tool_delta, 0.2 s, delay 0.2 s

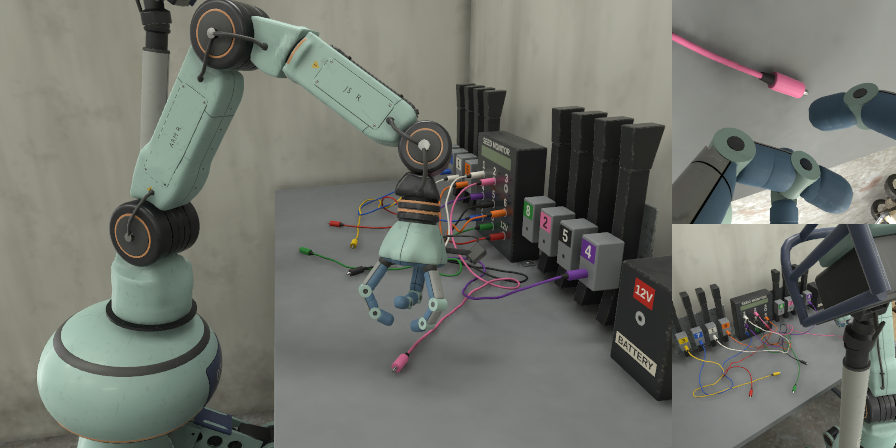R 74 393 656, -17 94 -31, -46 -35 -81, 35, tips 0 29 102, 21 12 132, -21 12 132. Base. Camera 447, -2 33 94, 100 6 0

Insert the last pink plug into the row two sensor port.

R501484532500499503499t500500500i500500500m500500500 B500500500
